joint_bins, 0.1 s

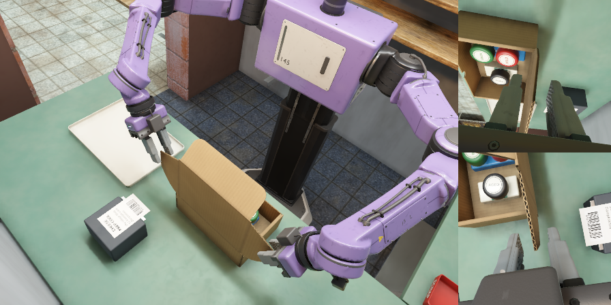R joints 100 43 76 84 -38 -74 -32, 586 -131 204, 6 50 -86, 100 -8 2, 31. L joints 100 43 72 64 -22 -91 -55, 619 237 204, -2 -50 -87, 100 -9 2, 31. Torso joints 832. Base. Camera 943 289 886, -54 -33 -77, -62 78 10

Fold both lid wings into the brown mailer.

128 128 128 128 128 128 128 80 128 128 128 129 128 128 128 78 128 128 128 128
